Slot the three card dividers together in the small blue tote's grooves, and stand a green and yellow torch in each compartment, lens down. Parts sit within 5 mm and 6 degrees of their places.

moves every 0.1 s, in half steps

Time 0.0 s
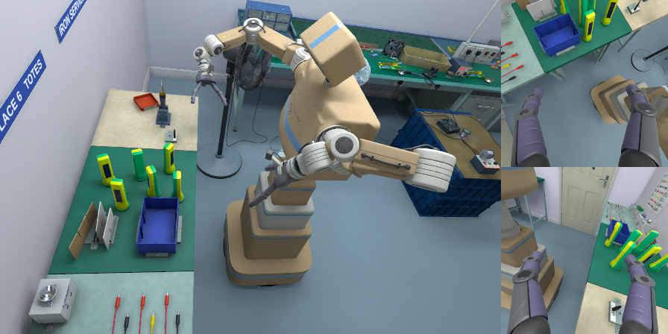C547 R489709527523537410407483469126t500426646i500574647e530662608 L538683399455587522534493594126t500575646i500426647e626616370

R503498500 L503498500
R503494500 L503494500
R503482500e497498497 L503484500e493498485
R501468502e496488495 L503468500e489492475
R502454499e496476493 L503454500e488480474
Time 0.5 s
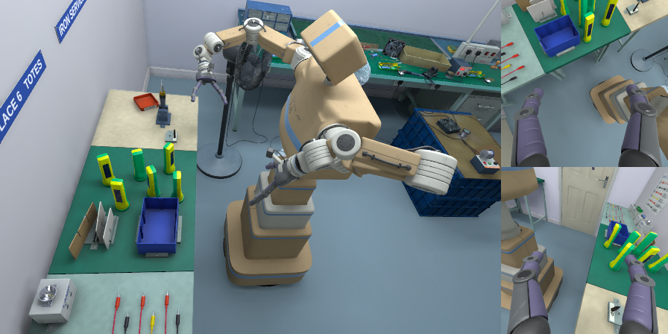C547 R489706527523537410407483469126t500426646i500574647e530660608 L538680399455587523534493594126t500575646i500426647e626616368

R503446497e495470491 L503446500e490472482
R503444500e495466491 L503446500e491468487
R503452500e495466491 L503452500e491466489
R503454500e495466491 L503454500e491464489
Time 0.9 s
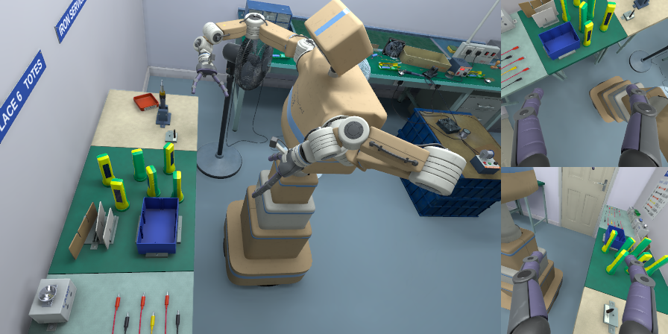C547 R489696527523537410407483469126t500426646i500574647e530654607 L538670399455586523534493594126t500575646i500426647e625610365

R503456500e495466491 L503456500e491464489
R503454500e495462491 L503454500e492462491
R503452500e495462491 L503454500e491460492
R503454500e495462491 L503454500e491462492
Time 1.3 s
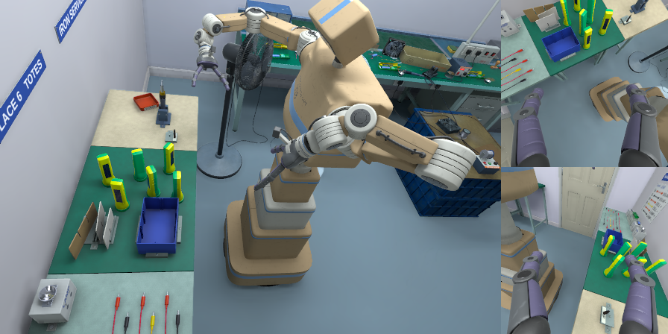C547 R489687527523537410407483469126t500426646i500574647e529647606 L538661399455587523534493594126t500575646i500426647e624602363

R503454500e495464491 L501454502e491464492
R503460500e495466491 L503460500e491466492
R503460500e494468490 L503460500e492466491
R503458500e492468488 L503458500e491466489
